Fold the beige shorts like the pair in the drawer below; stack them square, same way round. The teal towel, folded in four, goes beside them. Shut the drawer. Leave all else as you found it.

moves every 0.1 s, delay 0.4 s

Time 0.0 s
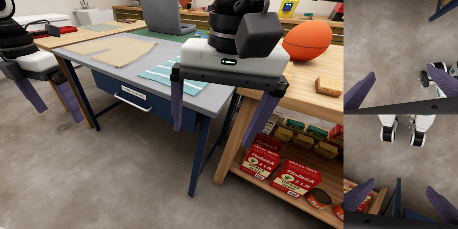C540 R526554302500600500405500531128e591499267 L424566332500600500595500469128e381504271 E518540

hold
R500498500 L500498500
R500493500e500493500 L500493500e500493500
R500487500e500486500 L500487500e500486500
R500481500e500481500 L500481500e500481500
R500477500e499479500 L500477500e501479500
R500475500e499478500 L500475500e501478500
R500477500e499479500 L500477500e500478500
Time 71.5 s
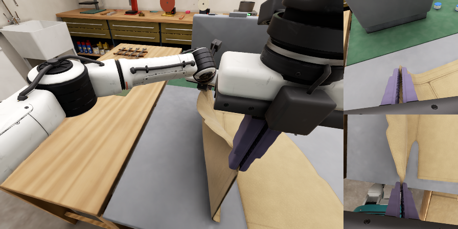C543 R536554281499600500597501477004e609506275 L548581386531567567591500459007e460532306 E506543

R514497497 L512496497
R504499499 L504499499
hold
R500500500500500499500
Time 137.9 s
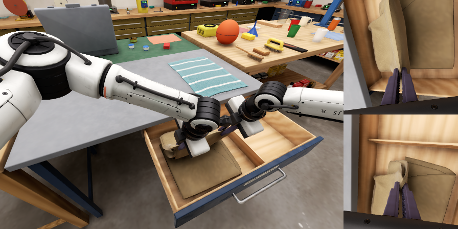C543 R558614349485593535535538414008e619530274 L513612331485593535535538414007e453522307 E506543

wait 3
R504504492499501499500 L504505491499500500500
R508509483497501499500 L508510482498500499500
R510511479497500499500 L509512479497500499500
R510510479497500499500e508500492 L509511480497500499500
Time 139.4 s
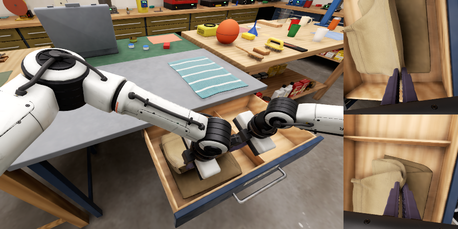C543 R565623333490596526536528411008e624531268 L521622314489596525537528411007e459530307 E506543

R506514487495500498500 L506515487496500499500e504507499
R506515488496500498500 L505517488496500498500
R505516488496500498500 L505517489496500498500
R505514489496500498500 L505515489496500498500
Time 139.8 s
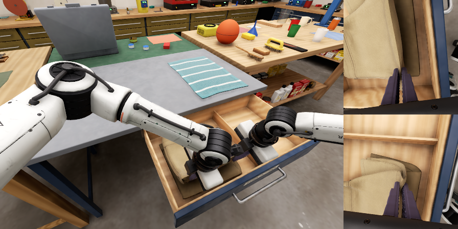C543 R568629326492598519537521409008e625534267 L524629308492598520537521409007e461535306 E506543

R503509493 L503509493497500499500
hold
hold
hold
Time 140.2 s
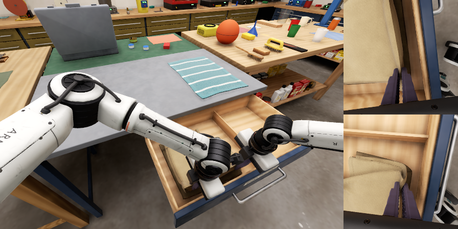C543 R571636321495599513537514408008e625536268 L526636303494599514537515408007e462540306 E506543

R500503499497500499500 L500503499497500498500
R500507498495500499500 L500507498495500497500
R499509499495500498500 L499509498495500498500
R499509498495501498500 L500509497495501498500
R500506498
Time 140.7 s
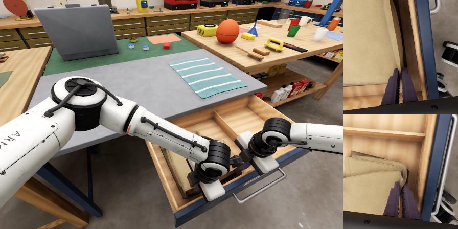C543 R571637321495599512537513408008e624536268 L526637303495599512537513408007e461541306 E506543

R500502500499500500500
hold
hold
hold
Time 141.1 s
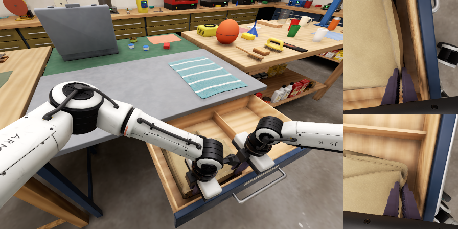C543 R571641320498600505537505407008e621538272 L526640302498600505537505407007e459544306 E506543

R500501500500500500520 L499503500499499500523
hold
hold
hold
hold
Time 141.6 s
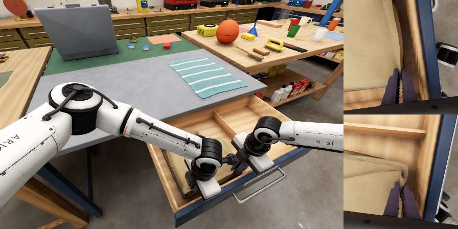C543 R571641320498600505537505407008e621538272 L526640302499600505538505407007e458544306 E506543

hold
hold
hold
R500493500 L500493500
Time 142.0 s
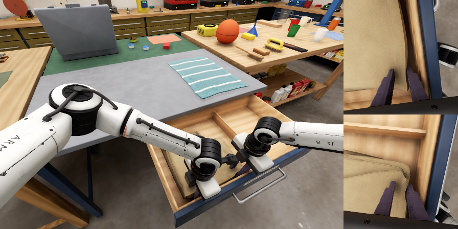C543 R571641320498600505537505407028e621538272 L526641302498600504538505408030e458545306 E506543

R500487500 L500487499
R500485500 L500485499
R501485500e501491499 L500485500
R500485500500499500500e502489499 L500485500500501501500
R500485500 L500485500
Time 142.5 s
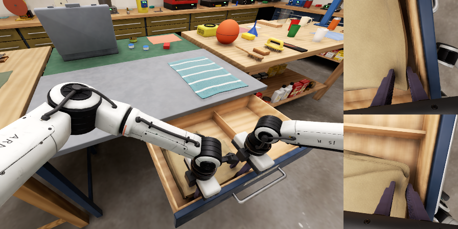C543 R570638320498600505537505407028e622537271 L526638301499600504538505408030e458543306 E506543

R499479503499500499500 L499479503500500500500
R497470507498500499500 L497471507499500499500e492482502
R496469508497500499500 L495469508498500499500e490481502
R496469508498500499500e496493504 L496469508497500499500e489483501
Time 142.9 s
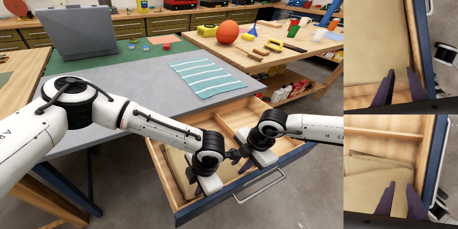C543 R571632320498600505538505408028e623533270 L526632301498600505537505407030e457539307 E506543

R496469507498500499500e495490504 L496469508
R497471508498500499500e493485505 L497470508498500500500
R498482505e494489504 L498482504
Re498496501
